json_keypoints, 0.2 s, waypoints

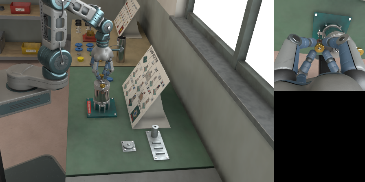R 422 -103 175, 0 0 -100, -91 -41 0, 29, tips 0 -23 156, 23 0 157, 0 25 158, -25 0 158. Base. Camera -338 -1310 919, 55 66 -50, 80 -60 8
{"arm": {"points": [422.2, -102.9, 294.9, 444.4, -92.5, 174.9, 399.7, -112.5, 174.9], "thumb": [0.0, -22.7, 156.2], "index": [23.4, 0.0, 157.4], "middle": [0.0, 25.3, 157.6], "ring": [-24.5, 0.0, 157.7]}, "base": [0.0, 0.0, 0.000]}

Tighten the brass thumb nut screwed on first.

{"arm": {"points": [422.5, -102.8, 295.0, 446.4, -91.7, 175.0, 398.5, -113.2, 174.9], "thumb": [0.0, -24.8, 157.3], "index": [25.7, 0.0, 157.4], "middle": [0.0, 25.6, 157.4], "ring": [-25.3, 0.0, 157.7]}}
